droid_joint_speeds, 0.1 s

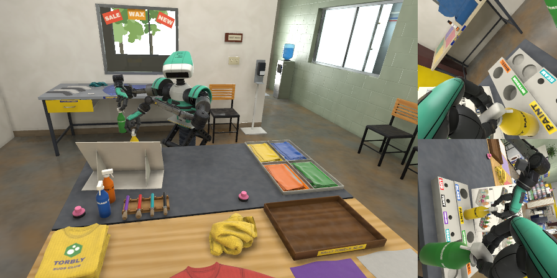R joints 78 55 -45 112 95 -75 -44, 496 -137 289, 45 1 -89, 2 100 2, 12, tips 16 33 123, 24 60 125, 7 61 124, -10 43 56, -22 42 51. L joints 80 42 -59 101 64 -77 10, 572 109 211, 12 12 -99, -76 64 -1, 12, tips 15 -35 123, 23 -62 125, 6 -62 125, -10 -43 56, -22 -42 51. Torso joints 244. Base. Camera 1382 1331 806, -72 -56 -41, -63 78 4

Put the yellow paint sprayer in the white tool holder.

[0.00, 0.00, 0.00, 0.00, 0.00, 0.00, 0.00, 1.00, 0.000, 0.000, 0.000, 0.000, 0.000, 0.000, 0.000, 0.000, 0.000, 0.000, 0.000, 0.000, 0.000, 0.000, 0.000, -0.05, 0.01, -0.02, 0.00, -0.04, 0.05, -0.01, 1.00, 0.000, 0.000, 0.000, 0.000, 0.000, 0.000, 0.000, 0.000, 0.000, 0.000, 0.000, 0.000, 0.000, 0.000, 0.000, 0.000, 0.000, 0.000, 0.00]
